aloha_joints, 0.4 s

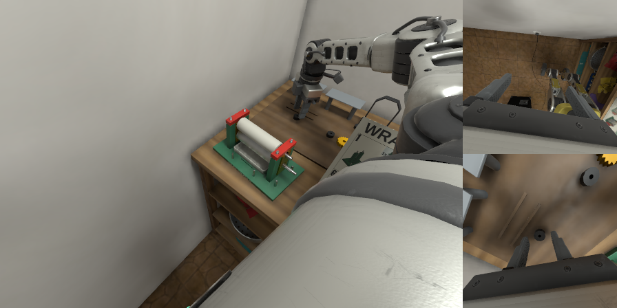R joints 70 73 -96 54 -79 67 -79, 389 -615 869, 0 0 -100, -84 54 0, 44. L joints 11 110 13 134 -59 92 -135, 263 308 1149, 0 0 -100, 0 -100 0, 110. Torso joints 474. Base. Head -40 51. Camera 98 -49 1341, 48 -40 -78, -64 -77 0
[0.193, 1.923, 0.219, 2.347, -1.032, 1.609, -2.349, 1.00, 1.219, 1.277, -1.668, 0.941, -1.387, 1.162, -1.372, 0.40, 0.474, 0.000, 0.000, 0.000, -0.698, 0.889]

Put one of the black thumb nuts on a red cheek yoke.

[0.194, 1.924, 0.220, 2.347, -1.031, 1.610, -2.349, 1.00, 1.208, 1.222, -1.759, 0.873, -1.307, 1.090, -1.397, 0.40, 0.473, 0.000, 0.000, 0.000, -0.697, 0.889]
